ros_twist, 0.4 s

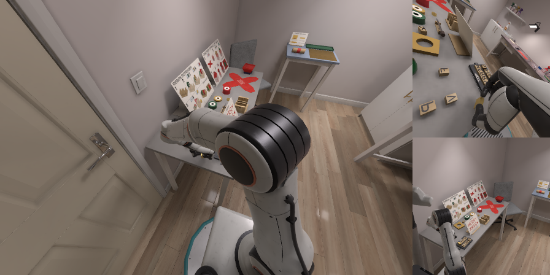R 416 336 50, 0 0 -100, 59 -81 0, 10, tips 25 43 155, 25 87 157, 9 61 96, -14 58 85, -30 57 77. Base. Camera 13 183 721, 60 21 -77, 33 -95 0

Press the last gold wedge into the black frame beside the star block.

twist: {linear: {x: 0.015, y: -0.125, z: 0.079}, angular: {x: 0.01, y: 0.00, z: -0.74}}
gripper: {position: 0.000}
thumb: {thumb_x: 0.000, thumb_y: 0.000, thumb_z: 0.000}
index: {index_x: 0.000, index_y: 0.000, index_z: 0.000}
middle: {middle_x: 0.000, middle_y: 0.003, middle_z: -0.013}
ring: {ring_x: -0.002, ring_y: 0.002, ring_z: -0.009}
little: {little_x: -0.001, little_y: 0.003, little_z: -0.010}
cmd_vel: {linear: {x: 0.000, y: 0.000}, angular: {z: 0.000}}
